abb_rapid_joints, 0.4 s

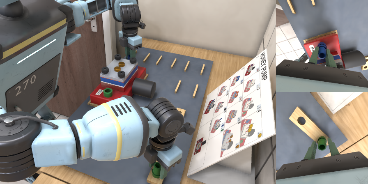R joints 115 16 -101 66 -83 82 -10, 598 -103 49, 0 0 -100, 86 -50 0, 38. L joints 115 85 -86 139 95 -94 -66, 314 353 104, 0 0 -100, 87 -50 0, 23. Torso joints 446. Base. Camera 678 -472 626, -29 73 -62, 93 38 1
T_ROB_R: MoveAbsJ [115.2,16.0,-101.0,66.4,-83.0,82.4,-10.1], vmax, fine, tool0;
T_ROB_R: g_MoveTo 38.1;
T_ROB_L: MoveAbsJ [114.6,85.3,-86.1,138.9,94.8,-94.3,-66.3], vmax, fine, tool0;
T_ROB_L: g_MoveTo 23.2;
Set_torso [446.5];
Set_base [0.0,0.0,0.0];

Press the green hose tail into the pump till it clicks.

T_ROB_R: MoveAbsJ [115.2,16.0,-101.0,66.3,-83.0,82.4,-10.1], vmax, fine, tool0;
T_ROB_R: g_MoveTo 17.1;
T_ROB_L: MoveAbsJ [114.8,85.3,-85.9,138.8,95.1,-94.5,-66.4], vmax, fine, tool0;
T_ROB_L: g_MoveTo 38.2;
